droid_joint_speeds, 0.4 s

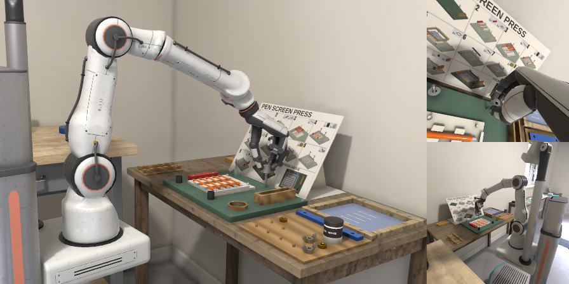R joints 10 3 111 -23 35 13, 634 -111 89, 0 0 -100, 93 -38 0, 16, tips 22 46 176, 34 81 178, 9 85 178, -15 61 80, -31 59 72. Torso joints 351. Base. Camera -464 -1100 455, 64 74 -20, 76 -65 3

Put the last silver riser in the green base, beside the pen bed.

[0.00, 0.10, 0.12, -0.05, -0.25, 0.20, 0.99, 0.000, 0.000, 0.000, 0.000, 0.000, 0.000, 0.000, 0.000, 0.000, 0.000, 0.000, 0.000, 0.000, 0.000, 0.000, 0.000, 0.000, 0.000, 0.000]
